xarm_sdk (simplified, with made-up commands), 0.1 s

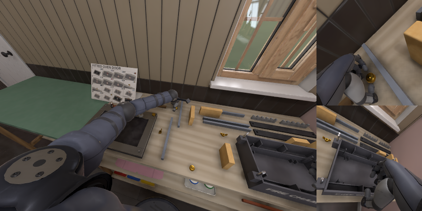R 440 -361 182, 0 0 -100, 99 -16 0, 18, tips 17 24 106, 17 70 107, 7 44 74, -10 40 66, -21 39 60. L 740 205 3, -1 0 -100, -100 -7 1, 23, tips 16 -21 106, 17 -73 108, 7 -43 74, -10 -40 66, -21 -39 59. Base. Head 28 42. Camera 124 39 596, 66 35 -67, 47 -88 0
right.set_servo_cartesian([440.3, -361.1, 181.8, -179.8, -0.1, 81.0])
right.set_gripper_position(158)
right.move_thumb(16.5, 23.7, 106.4)
right.move_index(17.3, 69.6, 107.3)
right.move_middle(6.6, 43.6, 74.3)
right.move_ring(-9.8, 40.3, 66.1)
right.move_little(-21.0, 38.9, 59.9)
left.set_servo_cartesian([740.4, 205.5, 2.9, 179.7, 0.2, -86.0])
left.set_gripper_position(201)
left.move_thumb(16.4, -20.6, 106.4)
left.move_index(16.8, -73.3, 107.6)
left.move_middle(6.6, -43.4, 74.1)
left.move_ring(-9.9, -40.4, 66.0)
left.move_little(-21.0, -39.3, 59.5)
base.move(0.0, 0.0, 0.0)
head.move(28.0, 42.1)

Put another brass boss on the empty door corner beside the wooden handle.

right.set_servo_cartesian([440.1, -361.1, 181.9, -179.8, -0.1, 81.0])
right.set_gripper_position(155)
right.move_thumb(16.2, 23.9, 106.5)
right.move_index(17.1, 69.3, 106.9)
right.move_middle(6.6, 43.3, 73.9)
right.move_ring(-9.7, 40.3, 65.8)
right.move_little(-21.1, 39.3, 59.6)
left.set_servo_cartesian([740.8, 205.6, -5.1, 179.8, 0.2, -86.0])
left.set_gripper_position(199)
left.move_thumb(16.1, -21.0, 106.4)
left.move_index(16.8, -73.5, 107.6)
left.move_middle(6.6, -43.4, 73.7)
left.move_ring(-10.3, -40.0, 65.7)
left.move_little(-21.4, -39.1, 59.0)
head.move(27.8, 42.1)
